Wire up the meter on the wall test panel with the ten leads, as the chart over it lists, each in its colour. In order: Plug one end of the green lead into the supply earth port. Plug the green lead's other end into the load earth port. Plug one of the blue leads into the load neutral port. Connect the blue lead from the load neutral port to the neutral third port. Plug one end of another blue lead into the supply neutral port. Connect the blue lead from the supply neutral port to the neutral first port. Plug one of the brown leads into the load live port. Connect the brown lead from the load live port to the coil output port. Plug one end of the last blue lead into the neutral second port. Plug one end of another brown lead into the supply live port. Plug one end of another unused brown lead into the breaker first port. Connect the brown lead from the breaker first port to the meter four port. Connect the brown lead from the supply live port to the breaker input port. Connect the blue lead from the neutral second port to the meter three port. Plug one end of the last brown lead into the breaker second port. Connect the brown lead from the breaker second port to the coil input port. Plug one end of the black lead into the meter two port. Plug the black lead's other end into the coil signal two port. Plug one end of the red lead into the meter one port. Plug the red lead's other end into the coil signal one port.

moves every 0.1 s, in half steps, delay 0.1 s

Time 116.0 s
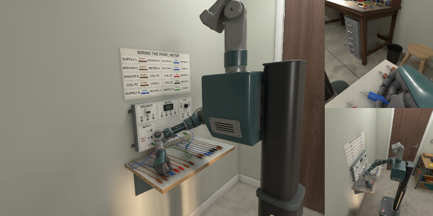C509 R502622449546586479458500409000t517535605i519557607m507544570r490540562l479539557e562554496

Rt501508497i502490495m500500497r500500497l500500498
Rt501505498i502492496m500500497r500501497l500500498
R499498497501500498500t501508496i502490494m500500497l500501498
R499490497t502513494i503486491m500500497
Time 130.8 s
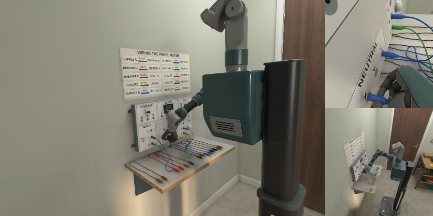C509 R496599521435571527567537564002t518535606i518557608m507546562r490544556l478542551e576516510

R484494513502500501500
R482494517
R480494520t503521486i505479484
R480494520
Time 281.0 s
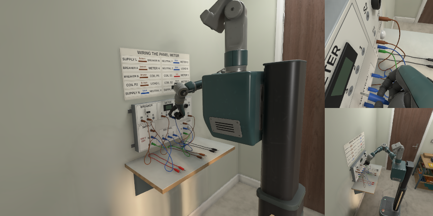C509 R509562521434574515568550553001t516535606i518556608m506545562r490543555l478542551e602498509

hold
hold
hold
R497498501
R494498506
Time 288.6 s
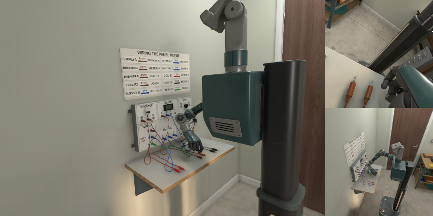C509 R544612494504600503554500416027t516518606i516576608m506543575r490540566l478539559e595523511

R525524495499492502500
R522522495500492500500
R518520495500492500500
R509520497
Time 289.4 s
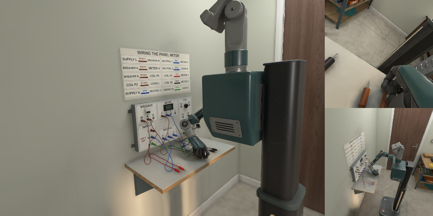C509 R551621493503600502561500420027t516518606i516576608m506543575r490540566l478539559e597527511

R477502480
R472500477
R475498479t500503500i500498501
R486484488t501508500i501492501
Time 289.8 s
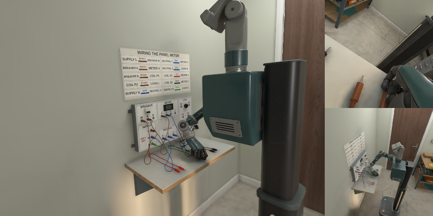C509 R547622490503600502561500420027t516518606i517576607m506543575r490540566l478539559e593528511

R498470496500502500500t500508499i500496499m500500499
R503468499503512499500t501513496i502488495m501500497r500500497l500500498
R503474499508522496500t502519492i504482490l501500497
R502480497513534492500t500496501i500497502m500500501r500500501l500500501
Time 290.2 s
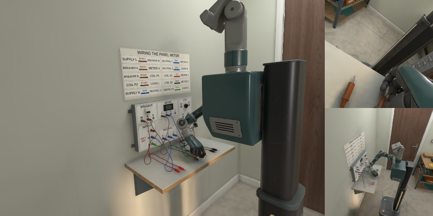C509 R545617489503600503558501418014t517527605i517569606m506543574r490540565l478539559e594526511

R500484493514546490500t500493504r500500502e516484501
R500488493512552489500t499492503i498504504m500500501l500500502
R502490494512552489500t500507497i501491496m500500497r500501498l501501498
R504492493510552485500t500499500i500501500m500501500r500501500l501500500
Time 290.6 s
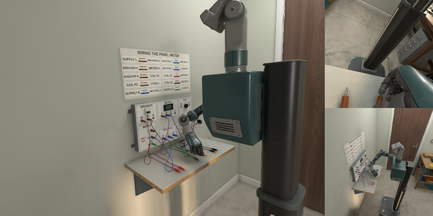C509 R546614489512599510529506405011t517528606i518564607m506543574r490540566l478539560e598523511

R504494493505552484500t500499502i499505502m500500501r500500501
R503496495503552485500m500500502
R503496499498552484500t500499501
R499498504494552484500
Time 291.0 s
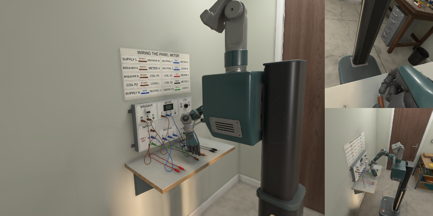C509 R547612488527596508492511401011t517529606i518565608m506543574r490540566l479539560e602523511

R493500510489552483500
R490502515485550483500
R487502520483548486500
R492504516479542488500
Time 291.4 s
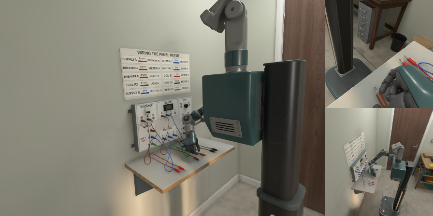C509 R547612489539592488455507411011t517528606i517566608m506543574r490540566l479539560e604525510

R496504509479534491500
R498502503489520495500
R498498499496506499500
R499498497
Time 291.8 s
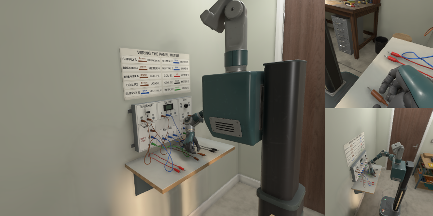C509 R545613491539586467435501424011t517528606i517566608m506543574r490540566l479539560e605528510

hold
R499500497
R497506493501508498500
R494512487501516498500
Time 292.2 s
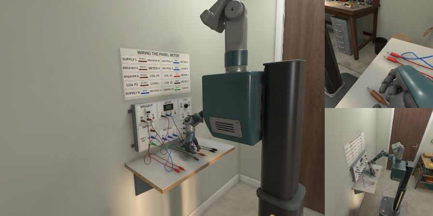C509 R545613491539586466434500425011t517528606i517566608m506543574r490540566l479539560e605528510

R492516483500520500500
R490518482500522500500e511504498
R492518483500520500500
R494518487502514501500
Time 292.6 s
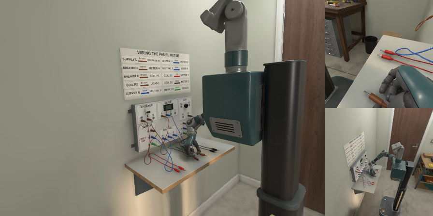C509 R543617488534585461424500436011t517528606i517566608m506543574r490540566l479539560e607529509

R498518492502508501500
R501518496
R499516497
R499512497t500503500i500497500
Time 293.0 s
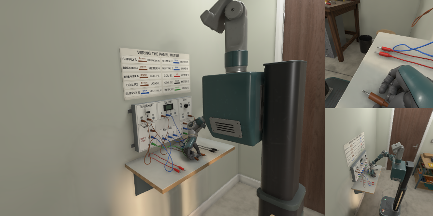C509 R543621487531586459420500440011t517528606i517566608m506543574r490540566l479539560e608531509

R498508499t500505500i500495500
R499504497500500500500i501495500
Ri501495500
Ri500495500
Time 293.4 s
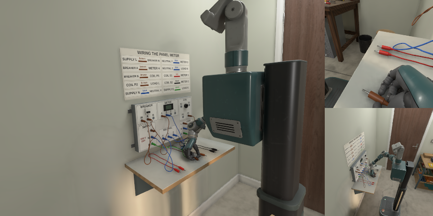C509 R542622487531586459420500440005t518532606i518561608m506543574r490540566l479539560e607532509

Rt499502500i500495500
Rt499499500i500499500
Rt500504498i501495498m500500499r500500499l500500499
Rt500511495i502489494m500500497r500500497l500500498
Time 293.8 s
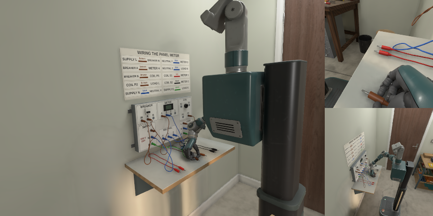C509 R542622487531586459420500440003t518532606i518558608m506543574r490540566l479539560e608532509

R501502498t501517491i503484490l500500497
Rt502518491i504483490m500500497r500500497
Rt502517491m500500497r500500497l501501497
Rm500500497r500500497
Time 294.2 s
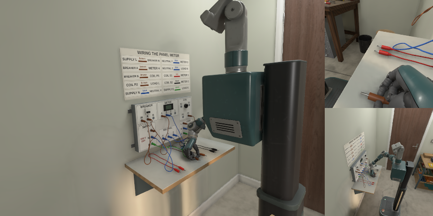C509 R542622487531586459420500440000t518535605i519556608m506543571r490540563l479539557e607532509

Rt502518490i504483489m500500497r500500497l501501498
Rm500500497r500500497l500500498
hold
R502500497t503520488i505480486m500500497r500501497l500500498
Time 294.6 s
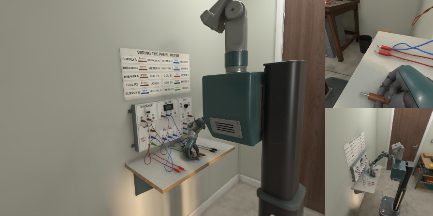C509 R542622487531586459420500440000t517535606i518557608m507543567r490540559l479540554e607532509

R502492497t503522486i505478484l500501498
R502482497t503523486m500501498
R501472496503498499500t503520488i504481486m500501498r499501499l500501499
R500466493507494497500t502516491i503484490m500501498r499501498l500501499
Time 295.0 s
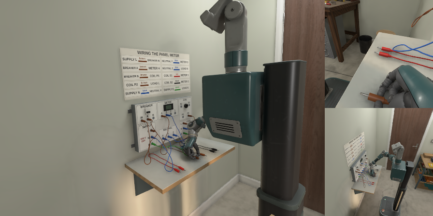C509 R543620487531586459420500440000t517535606i519556608m507544564r490541557l479541551e608531509

R499462490512488493500t502511494i502488493m500501498
R498460489518480490500t502513493i502487492r500501499l500501499
R494458487524472489500t503515491i502485490r500502500
R493456486528466490500t504518490i501483489m500500501
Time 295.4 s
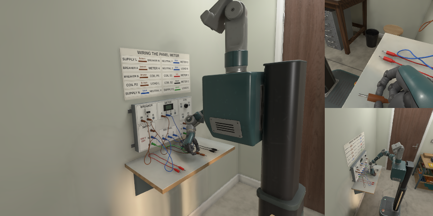C509 R543612486539588473428511432001t516535606i521556608m507545562r490542555l478542550e608525510

R489454488530460491500t504520488i503481487
R485454490530458494500t504522486i505479485l500499501
R482454491528456497500t504524484i505478483
R481452492527456499500e454450501
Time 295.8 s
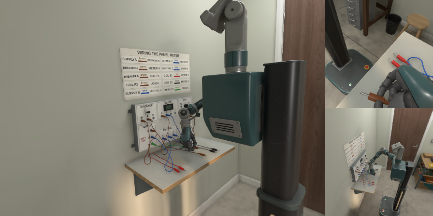C509 R540602486547588506452532418001t517535606i519556608m507545563r490543556l478542551e599515511

R478452493527456503500t503520487i504481486e456450497
R476454493526454505500t502516491i503484490m500500498r500501499l500501499
R476454493520452506500t502511494i502488493
R473454494519452508500m500500499r500500499
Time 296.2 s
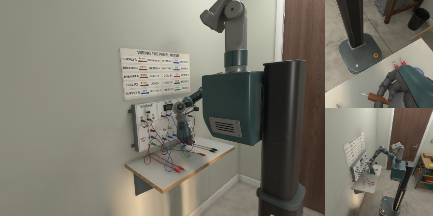C509 R535592486537585538480547414001t517535606i519556608m507545562r490544555l477542550e589504511

R473456494516452508500m500500501r500499500l501500500
R470456495513450509500
R466458497511450509500
R465458499508450510500
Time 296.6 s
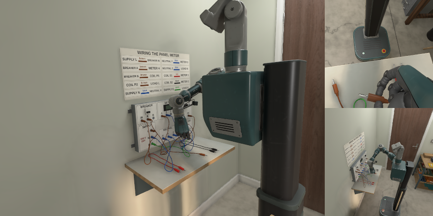C509 R528582487514581557509556418001t516535606i522556608m507545562r490543555l478542550e584497509

R465460499507448507500e488474492
R464462500506448506500e487476491
R463466502507448504500e488480492
R462468504508450503500
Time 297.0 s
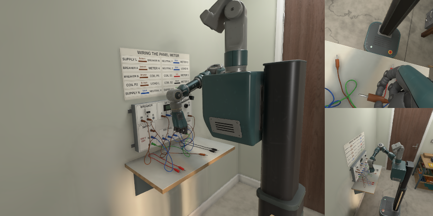C509 R519573487486579560536560429001t516535606i522556608m507545562r490543555l478542550e581492507

R461468505509450501500
R460472507511448502500
R461476508512448503500
R463478509513450506500
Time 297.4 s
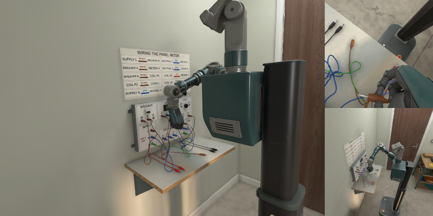C509 R509567489463574555559565452001t516535606i522556608m507545562r490543555l478542550e578489506

R463480512516452508500
R464482515517452511500e510492499
R465484517515452514500e522496503
R466488519513452516500
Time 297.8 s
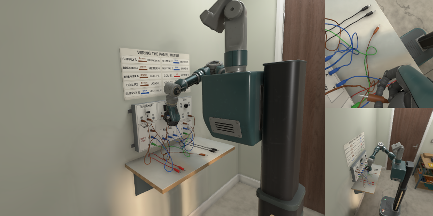C509 R500563492439566545567573483001t516535606i522556608m507545562r490543555l478542550e578487505

R469492522511454519500
R470492523509454523500
R472494525508456524500t504513493i500487493
R474496526506458523500t504516491i500485491
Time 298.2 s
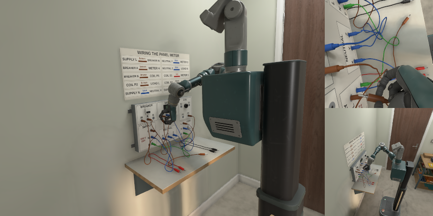C509 R492561496418553523556582511001t516535606i521556608m507545562r490543555l478542550e586490508

R476498525503462521500t504512493i501489493e546526506
R480500523500466519500e543522504
R486500517499472516500t502512494
R490500515498480513500
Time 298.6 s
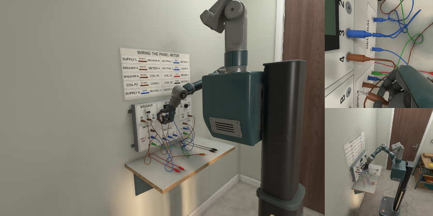C509 R487560501408540500538589525001t518535606i519556608m507545562r490543555l478542550e596496509

hold
hold
R499500494500498500500
hold
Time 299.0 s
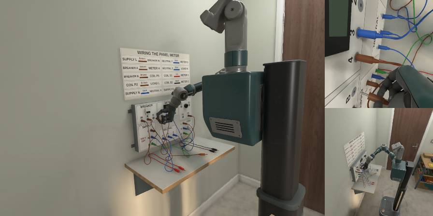C509 R486560502407535493533591526001t518535606i519556608m507545562r490543555l478542550e600498509

hold
hold
R499498497
hold
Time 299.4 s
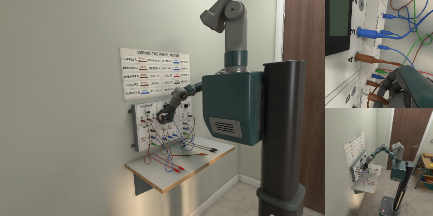C509 R486560502407535492532591526001t518535606i519556608m507545562r490543555l478542550e600498509

R496500499500498500500
R492500502498496499500
R491500503498496499500
R492500502500496500500
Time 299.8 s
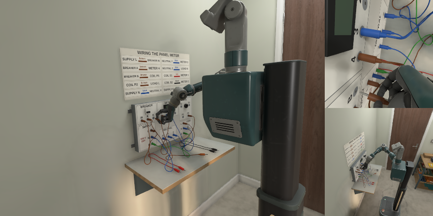C509 R485560503407536490532591526001t518535606i519556608m507545562r490543555l478542550e599499510

R496500499
hold
Rt500512494
hold
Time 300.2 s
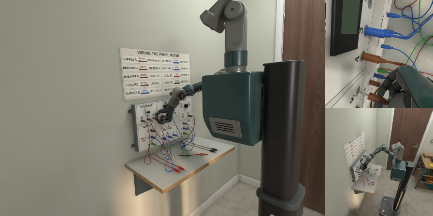C509 R484561504407536489532591527001t518535606i519556608m507545562r490543555l478542550e598499510

hold
hold
R500498500499502497500
R499496502498502496500
